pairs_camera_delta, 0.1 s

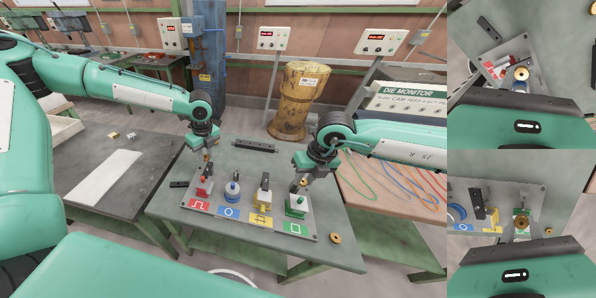R 264 107 496, 0 73 68, 100 -2 1, 30. L -69 30 567, 0 73 69, 75 -45 48, 30. Base. Camera 559, 0 -73 -69

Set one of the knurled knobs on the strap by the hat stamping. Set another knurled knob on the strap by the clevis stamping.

R: position x=-46 y=-24 z=-1 rotation rx=+0.3 ry=-6.7 rz=-6.4 grip=-29 | L: position x=+3 y=+16 z=-3 rotation rx=-0.2 ry=-1.3 rz=-1.2 grip=-10 | base forward=+0 left=+0 turn_left=+0.0
